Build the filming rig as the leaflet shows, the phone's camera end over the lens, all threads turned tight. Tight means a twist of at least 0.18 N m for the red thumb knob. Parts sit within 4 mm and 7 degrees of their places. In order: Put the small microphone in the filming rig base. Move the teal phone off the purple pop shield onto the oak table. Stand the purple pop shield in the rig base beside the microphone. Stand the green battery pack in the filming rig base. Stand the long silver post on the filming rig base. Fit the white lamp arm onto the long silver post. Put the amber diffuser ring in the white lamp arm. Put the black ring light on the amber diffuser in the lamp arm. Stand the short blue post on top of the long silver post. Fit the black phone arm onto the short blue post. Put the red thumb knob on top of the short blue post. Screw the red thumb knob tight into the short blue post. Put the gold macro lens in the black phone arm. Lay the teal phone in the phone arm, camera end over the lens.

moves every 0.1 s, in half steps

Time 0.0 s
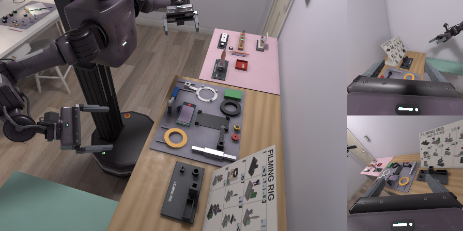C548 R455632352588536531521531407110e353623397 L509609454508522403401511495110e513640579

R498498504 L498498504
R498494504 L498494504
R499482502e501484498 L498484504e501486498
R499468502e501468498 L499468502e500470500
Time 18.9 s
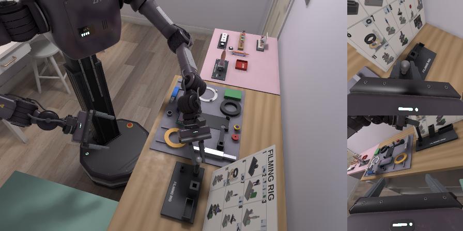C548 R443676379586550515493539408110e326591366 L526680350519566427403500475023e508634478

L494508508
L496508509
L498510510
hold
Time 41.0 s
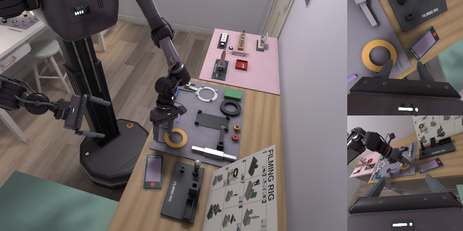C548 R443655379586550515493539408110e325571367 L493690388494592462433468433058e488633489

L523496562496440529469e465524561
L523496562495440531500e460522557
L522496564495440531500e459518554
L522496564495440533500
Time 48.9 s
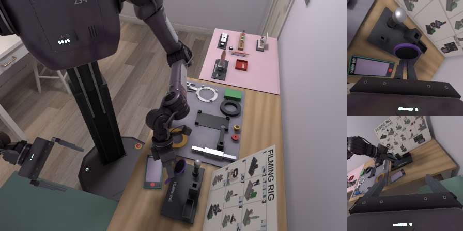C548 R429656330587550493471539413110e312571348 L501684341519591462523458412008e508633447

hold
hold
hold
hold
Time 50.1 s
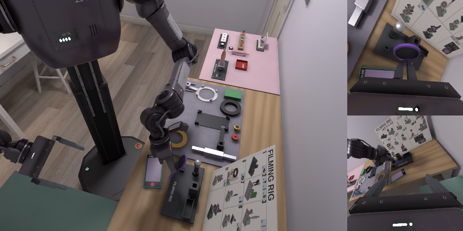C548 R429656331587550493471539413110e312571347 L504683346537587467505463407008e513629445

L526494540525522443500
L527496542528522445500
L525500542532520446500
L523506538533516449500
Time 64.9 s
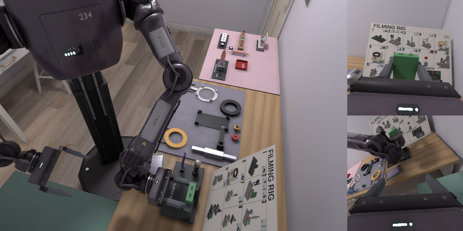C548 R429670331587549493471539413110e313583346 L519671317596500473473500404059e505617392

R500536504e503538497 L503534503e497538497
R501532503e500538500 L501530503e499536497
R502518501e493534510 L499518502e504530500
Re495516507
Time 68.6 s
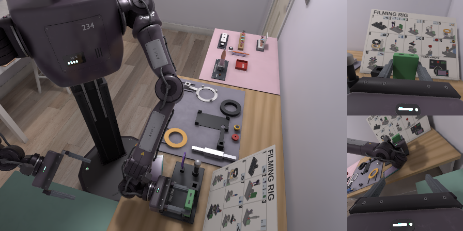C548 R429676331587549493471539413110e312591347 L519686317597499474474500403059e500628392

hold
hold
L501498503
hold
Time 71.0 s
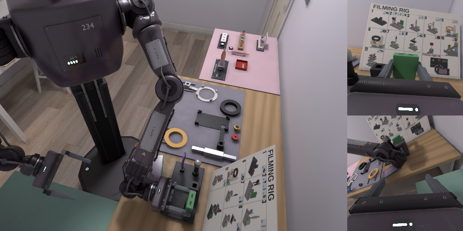C548 R429676331587549493471539413110e313591347 L520688317597501474474498403059e499629392

L498524504503500497500
L498524504
L500522504502500501500
L500518504
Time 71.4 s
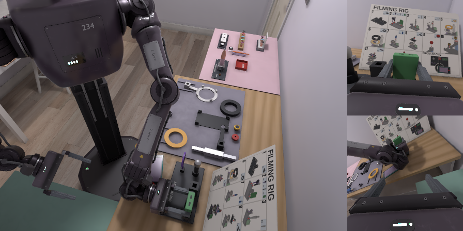C548 R429676331587549493471539413110e312591347 L520690317597498475475499403059e495631391

L501518503
hold
hold
L500512504
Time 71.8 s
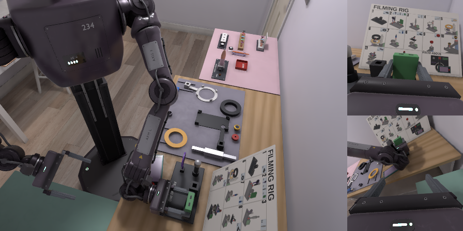C548 R429676331587549493471539413110e312591347 L520691317597498475475499403059e494631391

L500506504501500503500
L500500504500498500515
hold
hold
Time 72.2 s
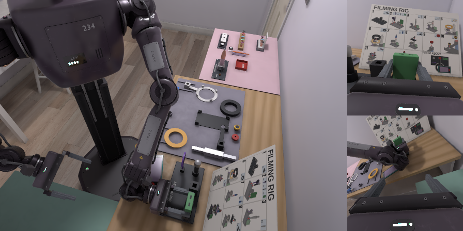C548 R429676331587550493471539413110e312592347 L520691317597497475475499403059e495631391

hold
hold
hold
L498498504
L484498506
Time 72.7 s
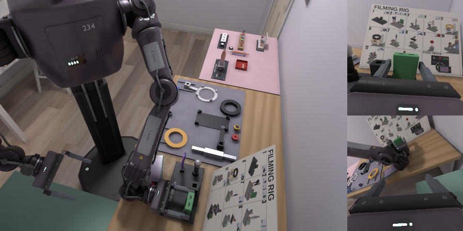C548 R429676331587550493471539413110e312592347 L520691317597498476476499403074e494631391

L467498510
L454496515
L447492516
L501498503
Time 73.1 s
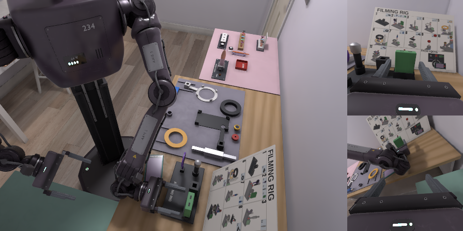C548 R429676331587550493471539413110e312592347 L510690320597498475475499403074e493632391

hold
hold
hold
hold
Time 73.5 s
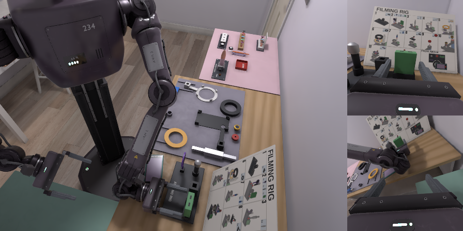C548 R429676331587550493471539413110e312592347 L513691319597498476476499403074e493632391

hold
R501494503 L500494504
R501484503e502486496 L501486503e496488498
R501472503e504472495 L501472503e494474499
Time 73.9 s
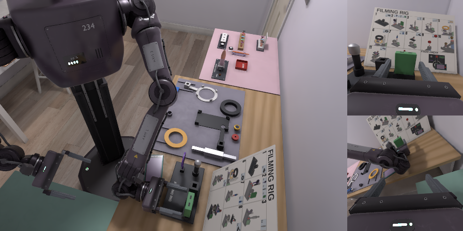C548 R429674331587550493471539413110e312591348 L513689319597498476476500403074e493631391

R501460503e503462497 L501460503e495462498
R498452504e499460502 L500452504e501458498
R499450502e498458504 L500448504e503456499
R501452503e499460502 L501452503e501458498
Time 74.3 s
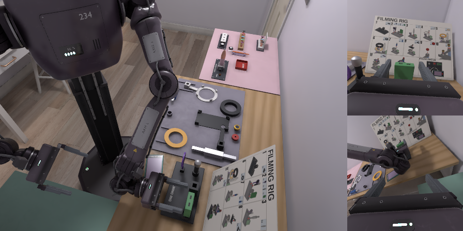C548 R429664331587549493471539413110e311582349 L513679319597498475475499403074e494622391

R500460504e502460496 L501460503e496460498
R501460503e505460493 L501462503e494462499
R501458503e504458495 L500460504e494462499
R501458503e502458495 L500458504e495460498
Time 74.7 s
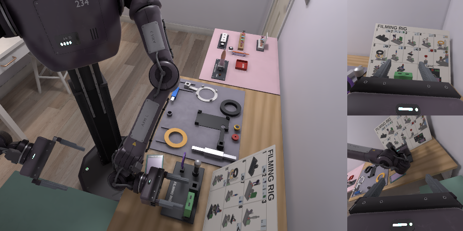C548 R429655331587550493471539413110e311573349 L513670319597498476476499403074e495613391

R501458503e504458495 L500458504e495460498
R501460503e504458495 L503458503e495460498
R500458504e502460496 L503458503e495460498
R500458504e502460496 L501458503e495460498
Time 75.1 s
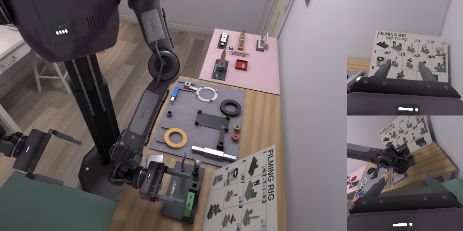C548 R429646331587550493471539413110e311564349 L513661319597498476476499403074e495604391

R501460503e504458495 L500460504e495460498
R499460502e505458493 L500460504e494460499
R499464502e507456488 L500464504e487462499
R501476503e512464483 L501474503e484472497
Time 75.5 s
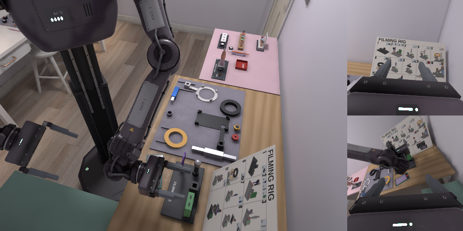C548 R429638331587550493471539413110e311555348 L513653319597498476476499403074e494595391

R501490503e507484488 Le488488497
hold
hold
hold
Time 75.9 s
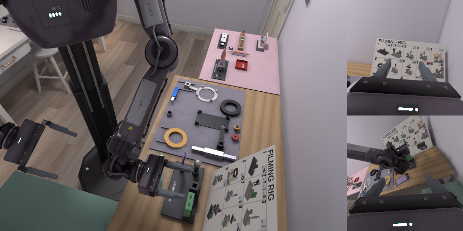C548 R429637331587550493471539413110e312553347 L513652319597498476476499403074e493593391

L500496504
L501498507499500502474
L507502523501500507500
L519506547504500517500
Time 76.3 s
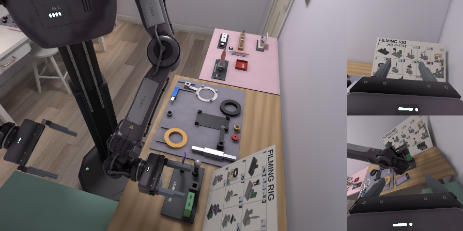C548 R429637331587549493471539413110e312553347 L514652320597500475475499403074e496593392

L532514577508500527500
L539522600511500535500
L541534612511502540500
L540546613510502542500e586492603
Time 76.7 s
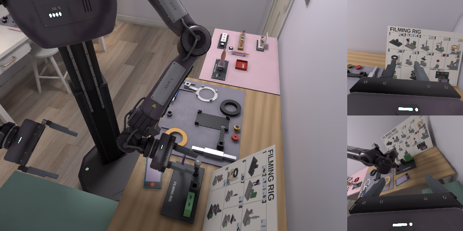C548 R429637331587550493471539413110e312553347 L522657340593526475474500403048e519592410

L538558608509500539500e566490599
L534566602510500537500
L531574599511500535500
L531580594509500534500
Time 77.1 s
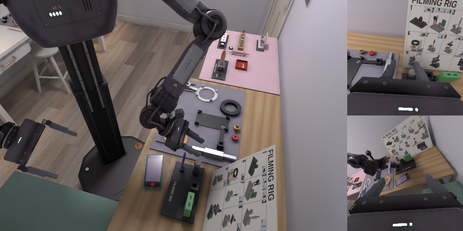C548 R429637331587550493471539413110e312553347 L529672363581554478474500403048e531590431

L535584585508500532500
L535584574508502527500
L535570546505502518500
L535550515502500510500
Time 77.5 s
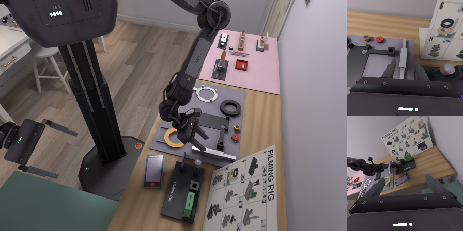C548 R429637331587550493471539413110e312553347 L537690377569570481473500404048e534587441

L522526501
L506506501500500500500
hold
hold
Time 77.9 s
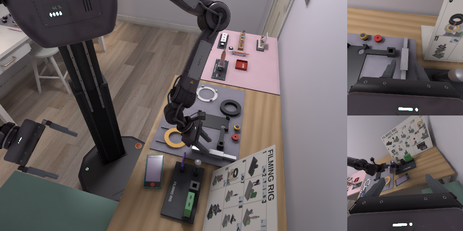C548 R429637331587550493471539413110e312553347 L540693377568571481473500404048e534588440

L513510501
L525524498
L533530495
L534534493
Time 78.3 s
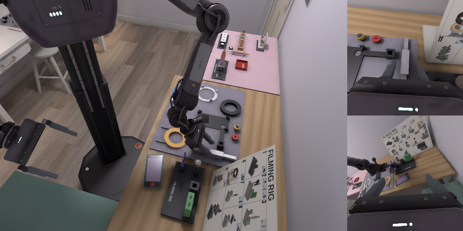C548 R429637331587550493471539413110e312553347 L544697376568571481473500404048e533589438

L528530495
L521522496
L516516498
L512510498
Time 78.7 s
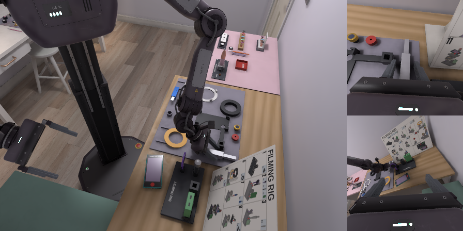C548 R429637331587550493471539413110e312553347 L550703375568571481473500404048e531591435

L506504501
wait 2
L499500502500500500462
hold
L499498502
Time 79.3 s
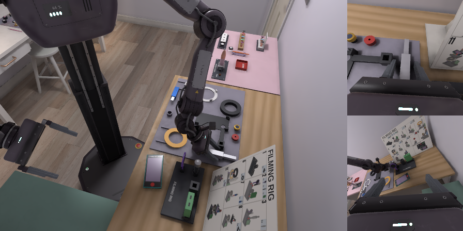C548 R429637331587550493471539413110e312553347 L551704375568571481473500404048e531592435

hold
hold
hold
hold
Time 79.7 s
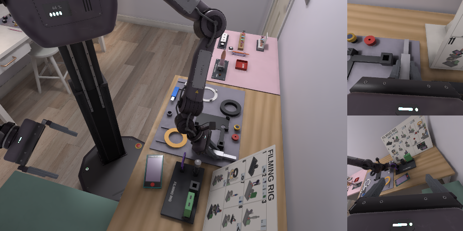C548 R429637331587550493471539413110e312553347 L551704375568571481473500404023e531592435

hold
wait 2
L499478502
L499456502497500501500
L496436494491496507500
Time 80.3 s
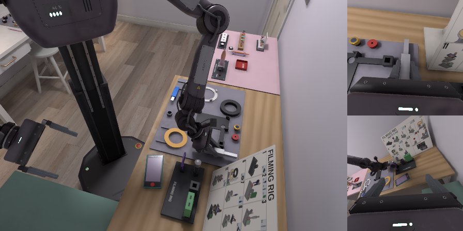C548 R429637331587550493471539413110e312553347 L550698375567571480473498404023e533589437

L489426486483490514500
L481426474470482524500
L475434463458476532500
L473442458455474537500
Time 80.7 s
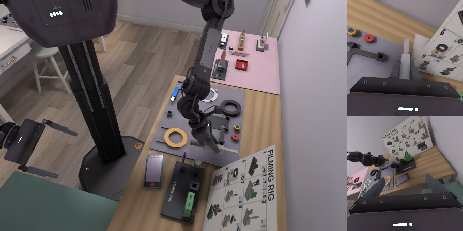C548 R429637331587550493471539413110e312553347 L546683368556578471491470405023e538582448

L471446457456474542500
L470452459459472543500
L470456459461472544500
L470460459465470546500
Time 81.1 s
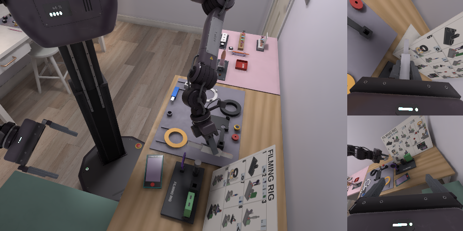C548 R429637331587550493471539413110e312553347 L539673358536582456525446420023e539580455

L470464459468470549500
L470466459471470551500
L469470460473472552500
L470474459476472555500
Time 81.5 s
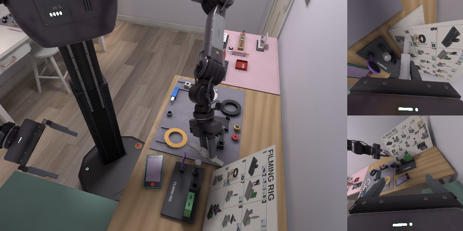C548 R429637331587550493471539413110e312553347 L533666349515582444562448441023e538580458

L469478460480472557500e500506491
L469482460482472557500e497510486
L469486460486472557500
L470496463489474556500
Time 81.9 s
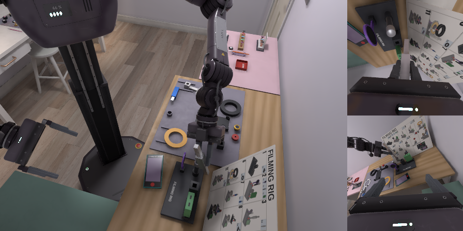C548 R429637331587550493471539413110e312553347 L526663339493576436590477463023e537582456

L473504466489476554500
L479522478494484539500
L490534487498490521500
L495526496499496508500
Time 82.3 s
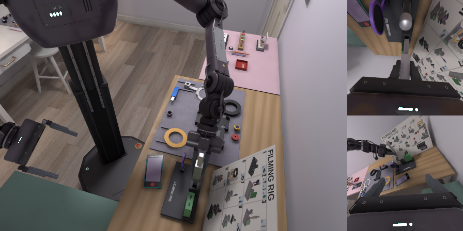C548 R429637331587550493471539413110e312553347 L523669334482571432597500474023e534588452

hold
hold
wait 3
L499498502
L500500500
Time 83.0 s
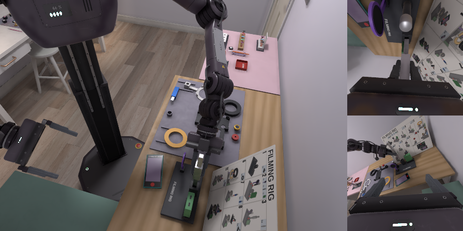C548 R429637331587550493471539413110e312553347 L523669334482571432596500474023e534589452

L498502499
hold
L499500502
L501502503
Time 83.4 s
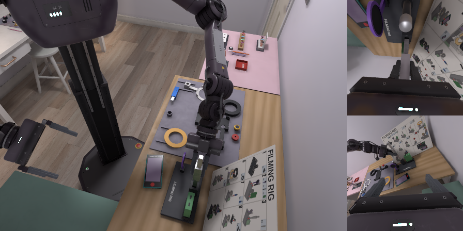C548 R429637331587550493471539413110e312553347 L523670334482570432596499474023e534589451

L498504504
L498504504
L499504502
L499502502
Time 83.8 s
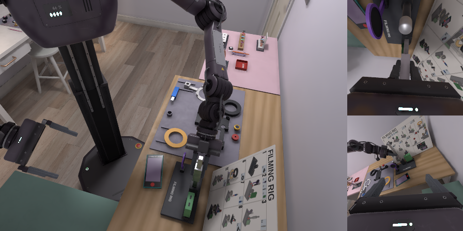C548 R429637331587550493471539413110e312553347 L523671334482570431596499473023e533590451

L499504502
L499508502
L500510504
L500508504
